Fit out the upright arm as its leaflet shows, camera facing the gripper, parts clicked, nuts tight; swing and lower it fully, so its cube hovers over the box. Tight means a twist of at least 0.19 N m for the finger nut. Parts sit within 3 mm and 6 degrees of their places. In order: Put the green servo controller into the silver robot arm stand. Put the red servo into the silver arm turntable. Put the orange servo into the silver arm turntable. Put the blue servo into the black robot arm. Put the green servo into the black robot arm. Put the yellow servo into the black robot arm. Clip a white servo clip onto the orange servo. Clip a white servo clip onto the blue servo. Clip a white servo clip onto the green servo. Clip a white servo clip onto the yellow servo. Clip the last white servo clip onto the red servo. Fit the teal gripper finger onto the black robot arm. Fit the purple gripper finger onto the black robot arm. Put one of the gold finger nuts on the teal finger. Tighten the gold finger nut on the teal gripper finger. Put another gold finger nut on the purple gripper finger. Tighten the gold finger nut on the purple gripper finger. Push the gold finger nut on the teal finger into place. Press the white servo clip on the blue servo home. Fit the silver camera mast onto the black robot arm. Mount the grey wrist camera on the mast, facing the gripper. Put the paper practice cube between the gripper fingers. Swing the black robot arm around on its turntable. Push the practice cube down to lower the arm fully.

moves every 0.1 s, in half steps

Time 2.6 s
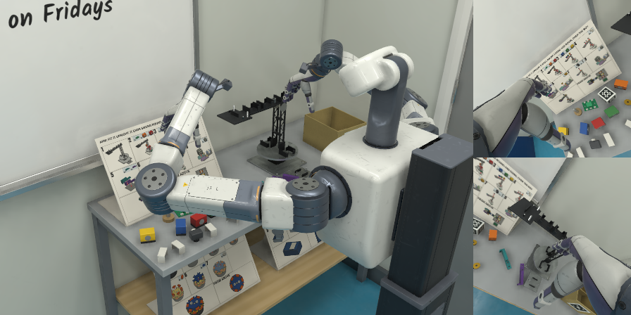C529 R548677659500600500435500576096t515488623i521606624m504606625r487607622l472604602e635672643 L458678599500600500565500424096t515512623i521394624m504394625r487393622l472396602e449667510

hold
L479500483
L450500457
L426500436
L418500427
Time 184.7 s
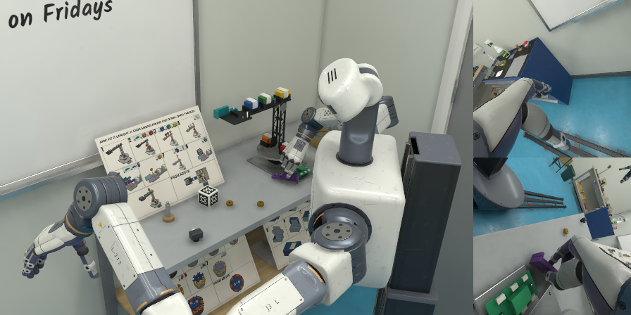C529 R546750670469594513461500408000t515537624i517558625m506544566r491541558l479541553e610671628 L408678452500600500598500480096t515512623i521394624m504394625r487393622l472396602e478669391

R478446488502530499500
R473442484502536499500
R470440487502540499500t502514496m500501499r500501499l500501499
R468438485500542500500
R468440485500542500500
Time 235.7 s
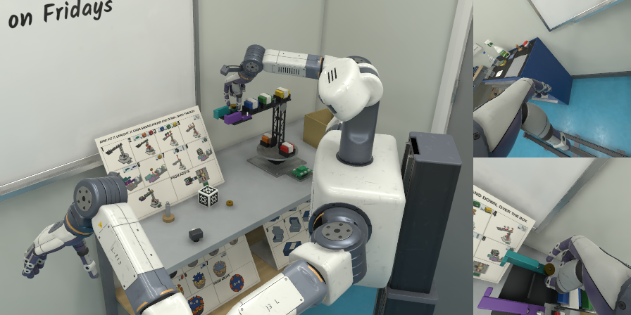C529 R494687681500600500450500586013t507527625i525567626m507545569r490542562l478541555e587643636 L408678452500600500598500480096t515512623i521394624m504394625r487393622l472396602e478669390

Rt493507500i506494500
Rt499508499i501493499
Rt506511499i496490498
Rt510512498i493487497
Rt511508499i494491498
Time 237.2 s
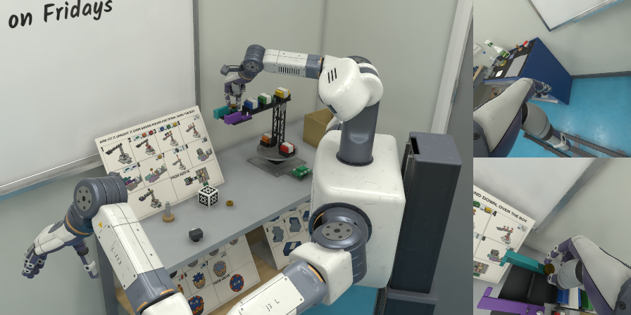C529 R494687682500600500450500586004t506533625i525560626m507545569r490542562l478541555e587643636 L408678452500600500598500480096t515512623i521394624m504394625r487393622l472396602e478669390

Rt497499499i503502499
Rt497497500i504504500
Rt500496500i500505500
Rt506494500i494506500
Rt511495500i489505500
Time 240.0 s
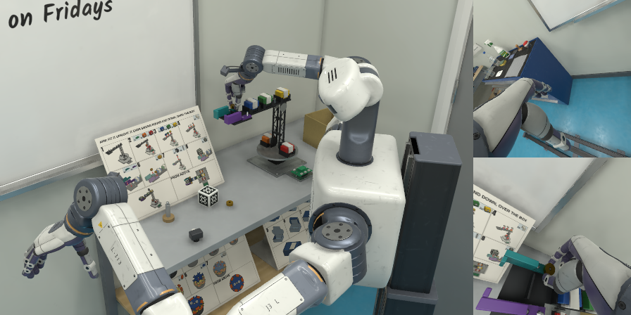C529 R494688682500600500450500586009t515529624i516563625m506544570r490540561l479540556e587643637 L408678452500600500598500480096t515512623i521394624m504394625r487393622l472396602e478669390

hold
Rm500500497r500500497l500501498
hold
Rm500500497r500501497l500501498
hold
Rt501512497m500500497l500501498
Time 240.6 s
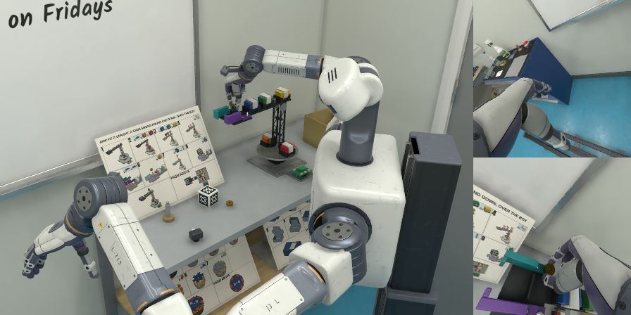C529 R494688682500600500450500586009t515529624i516563626m506544565r490541557l478541553e587643636 L408678452500600500598500480096t515512623i521394624m504394625r487393622l472396602e478669390

Rm500501498r499501499
hold
hold
Rt501513497r500502499
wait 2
Rt501507498i501493498m500500501r500499501l500500501
Rt500496500i500503500m500500502r500498502
Rt498495500i501505500m500500503r500498503l500499502
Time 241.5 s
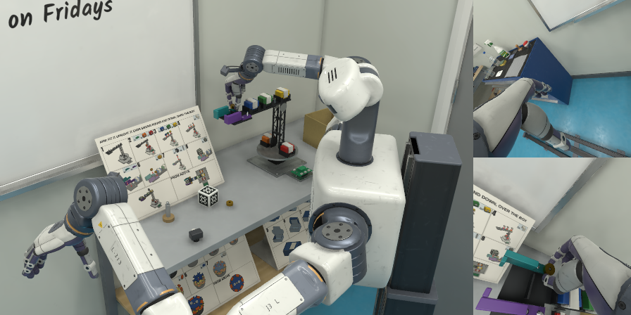C529 R494687682500600500450500586012t515527624i516564626m506545564r490542557l478542552e587643636 L408678452500600500598500480096t515512623i521394624m504394625r487393622l472396602e478669391

Rt494497500i506503500m500500503r500499503l501499502
Rt488501500i511499500l501499502
Rt486506500i513494500m500500502r500500502
Rt490508500i510493500l500500501
Rt498509500i503491499m500500502l500500501
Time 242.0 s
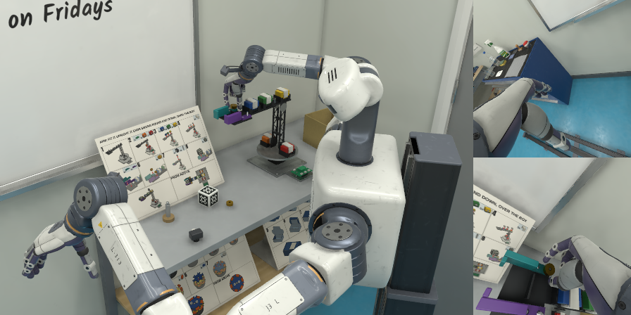C529 R494687682500600500450500586007t500531625i531561626m506545568r490541560l478541554e587643636 L408678452500600500598500480096t515512623i521394624m504394625r487393622l472396602e478669390

Rt506512499i496489498r500500501l500500501
Rt510513498i493487496
Rt511508499i494491497r500500501
Rm500500501l501500501
Rt511507499i494491497
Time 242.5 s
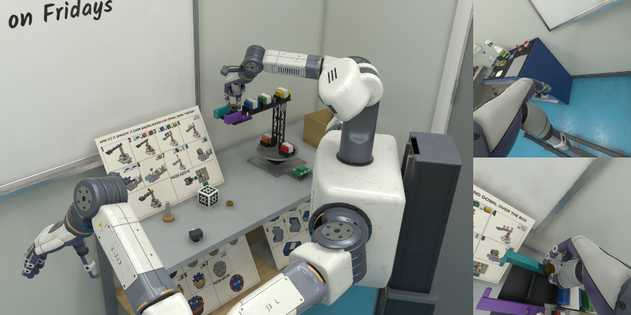C529 R494687682500600500450500586002t503534625i528557626m506545569r490541561l478541556e587643637 L408678452500600500598500480096t515512623i521394624m504394625r487393622l472396602e478669391

Rt512508498i494491496
Rt512509497i493491496
Rt513510497i494491496
Rt512511496i494490496r500500501
Rt511513496i495488496
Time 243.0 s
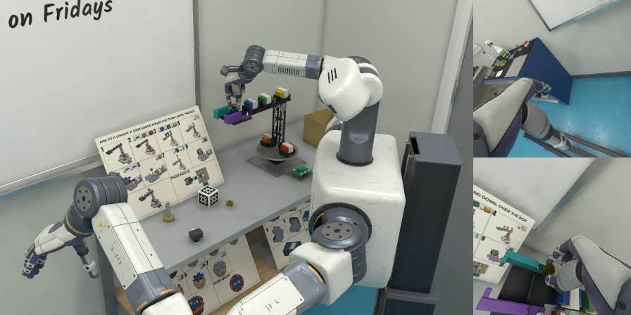C529 R494687682500600500450500586009t511529625i519562626m506545570r490541562l479541556e587643637 L408678452500600500598500480096t515512623i521394624m504394625r487393622l472396602e478669390

Rt510513496
Rt504500500i497501500
Rt502497500i499504500
Rt501496500i500505500
Rt496497499i503503499
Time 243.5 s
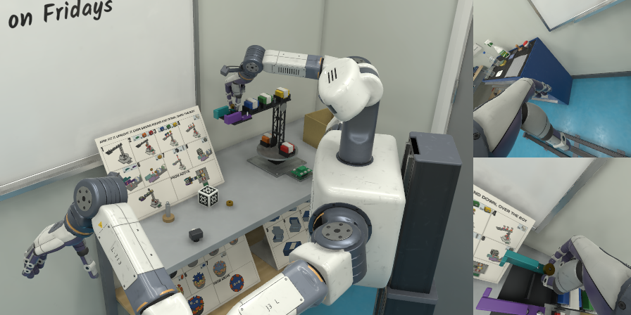C529 R494687682500600500450500586015t516526625i515566626m506545570r490541562l479541556e587643636 L408678452500600500598500480096t515512623i521394624m504394625r487393622l472396602e478669390

Rt490500500i509500500
Rt485504500i514496500
Rt486507500i514493500
Rt494509499i507492499
Rt502511499i498489498
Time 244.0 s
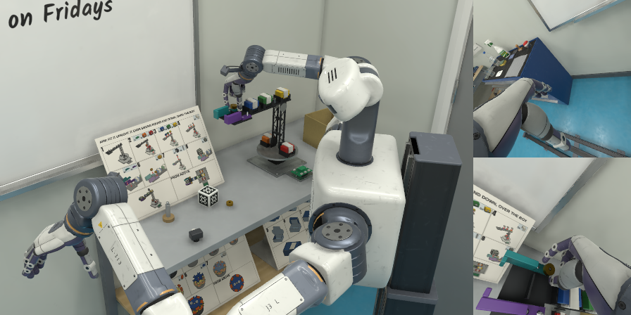C529 R494687682500600500450500586005t500533624i531559626m506545570r490541562l479541556e587643637 L408678452500600500598500480096t515512623i521394624m504394625r487393622l472396602e478669390

Rt509513499i493487497
Rt511508500
Rt511508499i494491497
hold
Rt511508498i494491496
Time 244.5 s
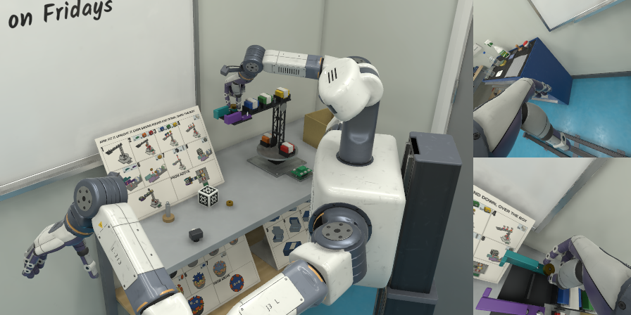C529 R494687682500600500450500586003t504533625i527558626m506545570r490541562l479541556e587643637 L408678452500600500598500480096t515512623i521394624m504394625r487393622l472396602e478669390

Rt512509498i494491496
Rt513509497i493491496
Rt513510497i493490496
Rt512512496
Rt510513496i497488496
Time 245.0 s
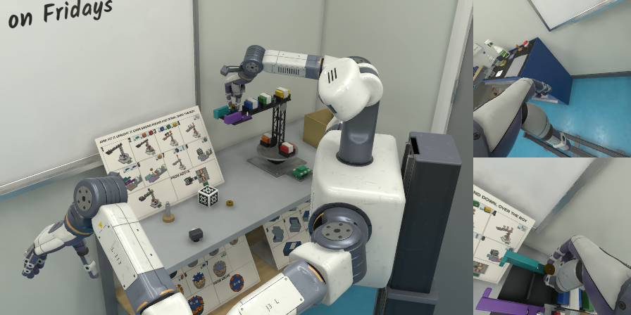C529 R494687682500600500450500586009t513529625i517562626m506545570r490541562l479541556e587643637 L408678452500600500598500480096t515512623i521394624m504394625r487393622l472396602e478669390

Rt505500499i497501499
Rt503498500i498503500
Rt502496500i499505500
Rt499497500i501503500
Rt493498500i507501500
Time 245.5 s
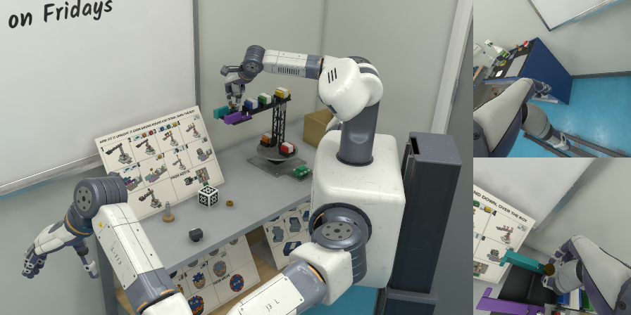C529 R494687682500600500450500586015t516525625i516567626m506545570r490541562l479541556e587643637 L408678452500600500598500480096t515512623i521394624m504394625r487393622l472396602e478669390

Rt486503500i512497500
Rt484507500i514494500
Rt489508499i509492499
Rt499510499i502491498
Rt507512499i495488497
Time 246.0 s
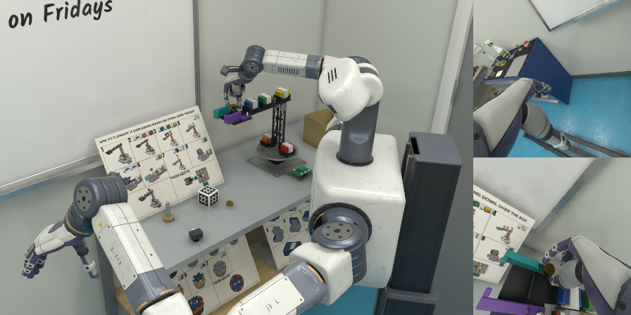C529 R494687682500600500450500586002t501534624i530557625m506545570r490541562l479541556e587643637 L408678452500600500598500480096t515512623i521394624m504394625r487393622l472396602e478669390

Rt511512499i493487497
Rt511508500i494491498
Rt511507499
Rt511507498i494492496
Rt512508498i494491496
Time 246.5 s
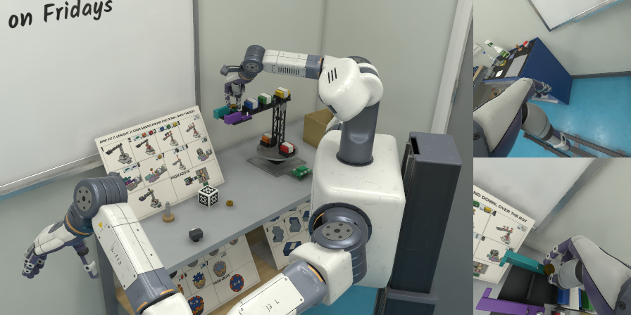C529 R494687682500600500450500586004t504533625i526558626m506545570r490541562l479541556e587643637 L408678452500600500598500480096t515512623i521394624m504394625r487393622l472396602e478669390

Rt512509497i493491495
Rt513510497i494490496
Rt512511496i494489496
Rt511513496
Rt509514496
